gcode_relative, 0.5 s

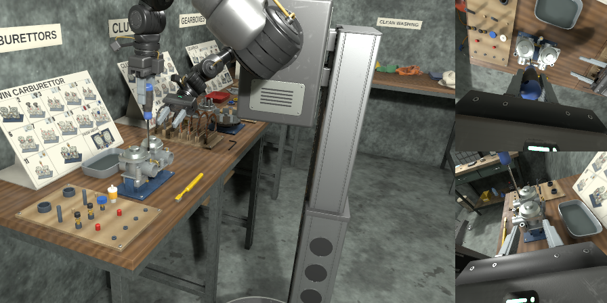R 417 -129 1008, 13 90 -42, 99 -15 0, 48. L 416 39 1134, 5 0 -100, -9 -100 0, 33. Base. Camera -19 987 1428, 18 -90 -40, -97 -23 6

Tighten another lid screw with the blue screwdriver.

T2 G91 G1 X-0.6 Y0.3 Z3.9 A-0.1 B0.0 C0.6 S0.1
